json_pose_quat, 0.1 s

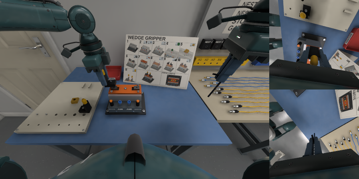R 340 -265 1085, 0 -1 -100, 94 -35 0, 4. L 428 130 1007, 1 -9 -100, 100 0 1, 31. Base. Head 0 43. Camera 112 0 1245, 73 0 -68, 0 -100 0
{"right": {"position": [0.340, -0.265, 1.085], "rotation": [0.003, 0.821, 0.571, -0.003], "gripper": 0.004}, "left": {"position": [0.428, 0.130, 1.007], "rotation": [0.033, 0.707, 0.706, -0.028], "gripper": 0.031}, "base": [0.000, 0.000, 0.000], "head": [0.001, 0.751]}

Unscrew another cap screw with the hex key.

{"right": {"position": [0.340, -0.265, 1.086], "gripper": 0.000}, "left": {"position": [0.429, 0.187, 0.991], "rotation": [0.017, 0.707, 0.707, -0.012], "gripper": 0.000}}
